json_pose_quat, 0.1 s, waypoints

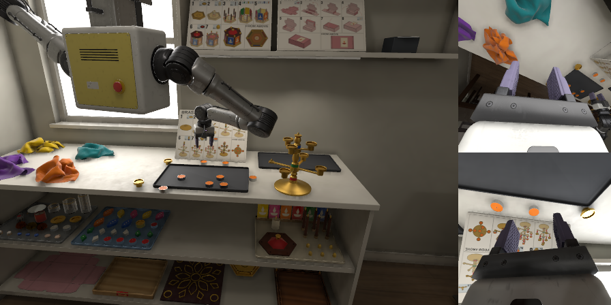R 351 -167 152, 14 11 -98, -58 82 0, 62. L 290 460 382, 0 0 -100, 60 -80 0, 52. Base. Camera -802 -692 570, 89 30 -35, 32 -95 1
{"right": {"position": [0.351, -0.167, 0.152], "rotation": [0.085, -0.300, 0.950, 0.029], "gripper": 0.062}, "left": {"position": [0.290, 0.460, 0.382], "rotation": [0.001, -0.948, -0.319, -0.002], "gripper": 0.052}, "base": [0.000, 0.000, 0.000]}

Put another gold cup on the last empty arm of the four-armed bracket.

{"right": {"position": [0.348, -0.009, 0.084], "rotation": [0.114, -0.359, 0.925, 0.044]}, "left": {"position": [0.289, 0.460, 0.381], "rotation": [0.000, -0.948, -0.319, -0.002]}, "base": [0.000, 0.000, -0.001]}
